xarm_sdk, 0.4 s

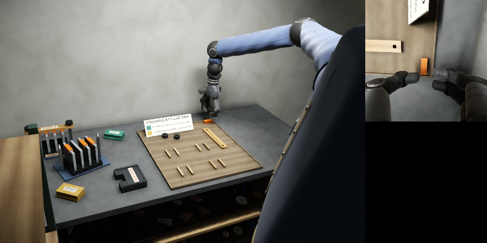R 685 -813 912, 0 1 -100, 80 -61 0, 26, tips 0 -25 159, 15 24 160, -15 24 160. Camera 97 611 1654, 41 -78 -46, -87 -49 5
arm.set_servo_cartesian([684.7, -812.8, 912.2, -179.9, -0.4, 52.8])
arm.set_gripper_position(147)
arm.move_thumb(0.0, -25.2, 158.8)
arm.move_index(15.2, 23.5, 159.8)
arm.move_middle(-15.2, 23.7, 159.6)

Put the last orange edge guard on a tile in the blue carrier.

arm.set_servo_cartesian([686.9, -802.1, 886.4, -180.2, -0.2, 52.1])
arm.set_gripper_position(148)
arm.move_thumb(0.0, -24.6, 159.1)
arm.move_index(15.2, 23.7, 159.7)
arm.move_middle(-15.2, 23.9, 159.6)
